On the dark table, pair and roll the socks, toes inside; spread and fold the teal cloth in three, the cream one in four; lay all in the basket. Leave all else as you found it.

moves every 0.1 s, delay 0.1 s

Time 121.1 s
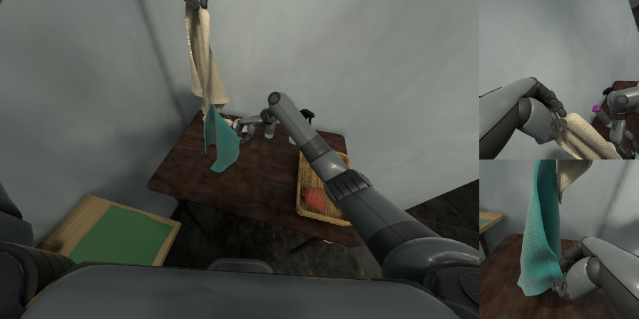C552 R499626375466586463416489553001t517541622i524557623m506559624r487555621e566592298 L473517375518597518432526432001t518459621i525442624m506441624r487444621e395525296 E503553

hold
hold
hold
hold
R502497496500502498500 L497503497
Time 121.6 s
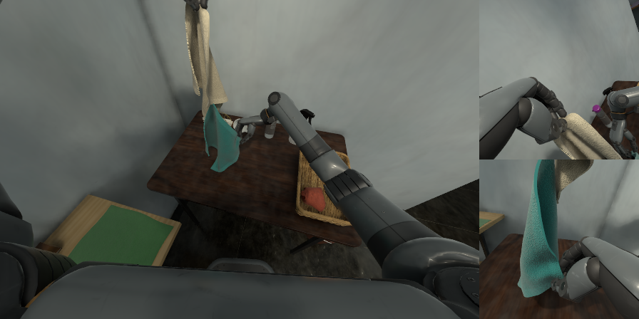C552 R499626375466586463416489553001t517541622i524557623m506559624r487555621e566592298 L473517375518597518432526432001t518459621i525442624m506441624r487444621e395525296 E503553

R504493491501504496500 L492508493499500501500
R507487482502507494500 L485515486497499502500
R509481475502510491500 L481520481497498503500
R509480473501510490500 L479521480497498504500
R508481475501509491500 L480521481497498503500
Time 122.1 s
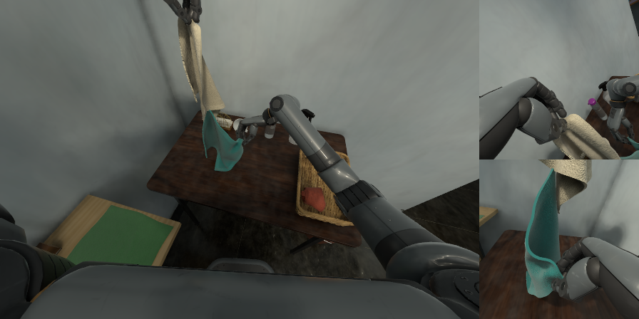C552 R503619367472591469422498563001t517541622i524557623m506559624r487555621e577598290 L466525369515598515432521430001t518459621i525442624m506441624r487444621e387528287 E503553

R508483477501509491500 L481521483497498503500
R509483477500509491500 L481521483496499503500
R509482477500509491500 L480520483496499503500
R509481476499509490500 L480521482497498503500
R511478472498509488500 L476525478496498504500i500504499
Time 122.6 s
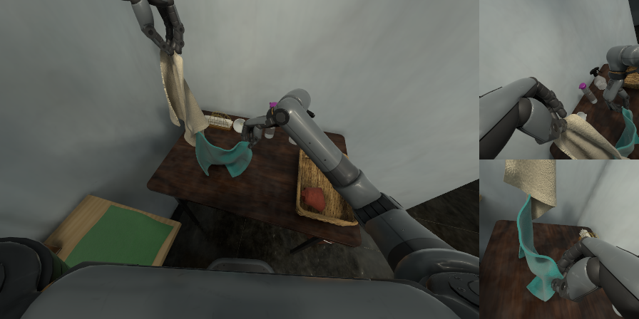C553 R507611355482595474434508575001t517541622i524557623m506559624r487555621e584599285 L456535360510599510433514427001t518459621i525442623m506441624r487444621e381528276 E503553

R512476468498511487500 L473529475495498504500
R513474466497512486500e511487506 L471531474495497504500
R513473466496511486500e517474512 L471531473495497504500r500501500
R513474467496510486500e523460516 L471531474495498504500
R514475468495510486500e523452516 L471531475495498504500
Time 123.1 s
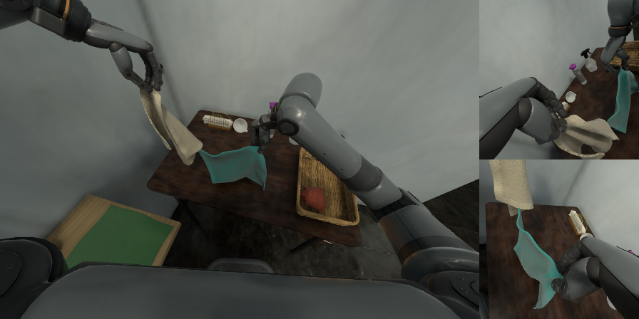C552 R516596336502596472458526587001t516541622i524557623m506559624r487555621e595586289 L440553345502600502437503423001t518459621i524442624m506441624r487445621e377520248 E503553

R515475468493510487500r500499500e520449515 L471531474495497504500e506489463
R514474468493510487500m500498500e516446513 L471531474495497504500
R514474468492510488500t502507498e514444509 L472530475495498504500
R513476470492509489500m500498499e511445505 L473529476495498504500
R512479475493507491500i500495499e508455501 L477524480496498503500
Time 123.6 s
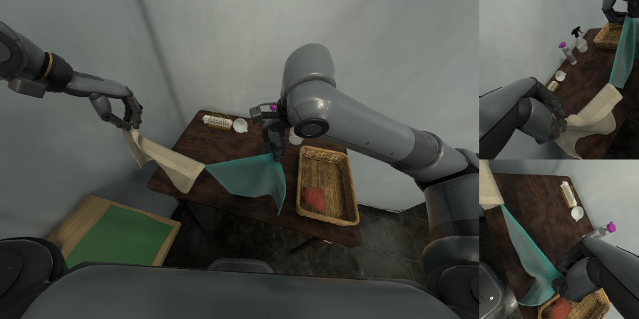C552 R523583320516591462481541589000t516541622i524557623m506558624r487554621e602563293 L425568331496600494440493420001t518459621i524443624m506441624r487445621e380516233 E503553

R509484481494505494500m500498499e504467499 L483518484496498503500
R505490489496503497500e502482499 L491510491
Rt502508497i500494498r500499500 L497503498
hold
R500500501499500500500 Li500504499
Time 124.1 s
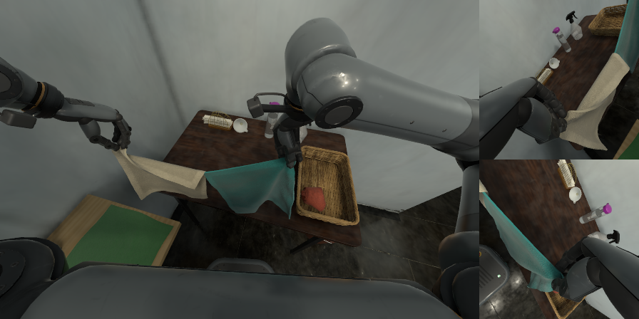C552 R527576310521586453493549587000t516541622i524556624m506558624r487554621e605549293 L417577324492599489443486419000t518459621i524443624m506442623r487445621e384514226 E503553

Lm500501500
hold
Lt500495499
Lm500501500
Lt501494499m500502500r500501500
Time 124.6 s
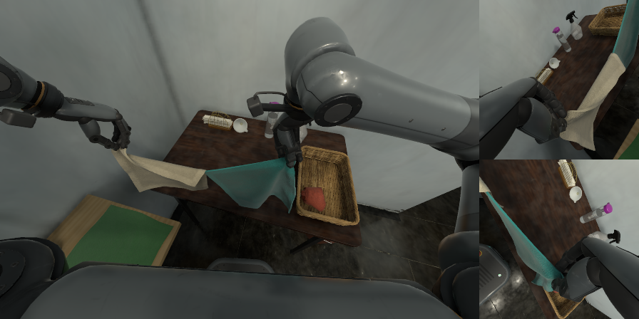C552 R527576311521585453493550586000t516541622i524556624m506558624r487553621e605549293 L417576324492599489443486419000t517458621i524443624m506442623r487445621e383514226 E503553

Lt501494498i500505498
Lr500501500
Lt501494498i500506498m500502499r500501500
hold
hold
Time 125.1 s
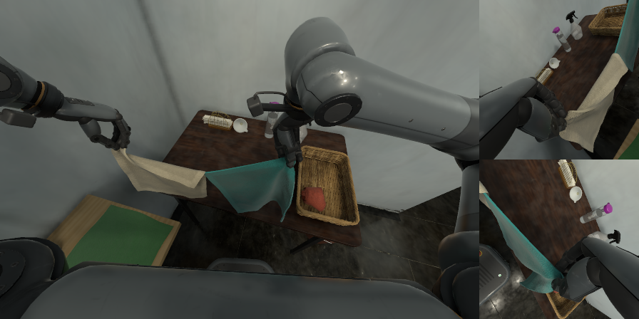C552 R527576311521585453493550586000t516541622i524556624m506558624r487553621e605549293 L417577324492599489443486419000t517457621i524443624m506443624r487446621e383514226 E503553

hold
hold
Lm500502500
hold
Lr500501500
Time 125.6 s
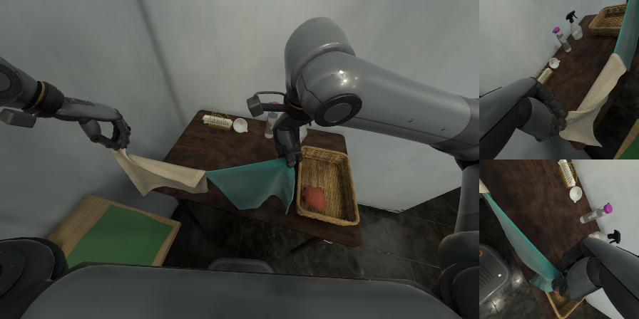C552 R527576311521585453493550586000t516541622i524556624m506558624r487553621e605549293 L417577324492599489443486419000t517457622i524444624m506444624r487447621e383514226 E503553

hold
Lt501493498
hold
Li500505499m500502499
Li500505499m500502499r500501500
